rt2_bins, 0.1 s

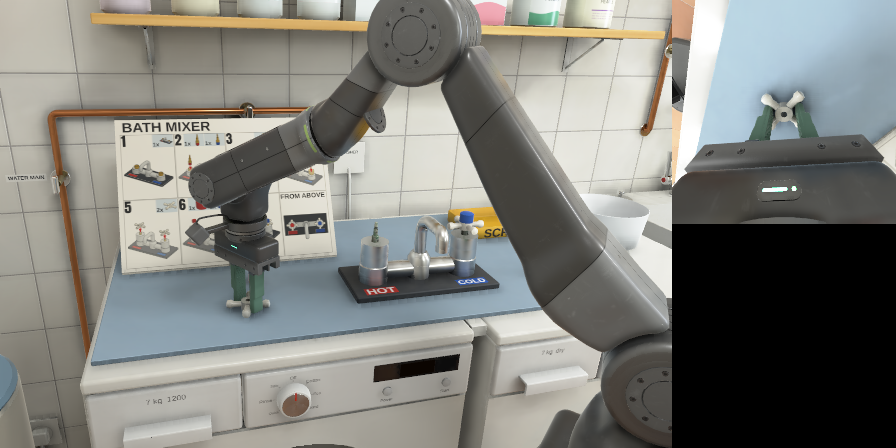R 652 25 23, 0 0 -100, 100 -9 0, 32. Base. Camera 71 589 471, 54 -76 -36, -81 -59 3

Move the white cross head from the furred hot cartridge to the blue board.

0 128 127 128 128 128 128 135 128 128 128
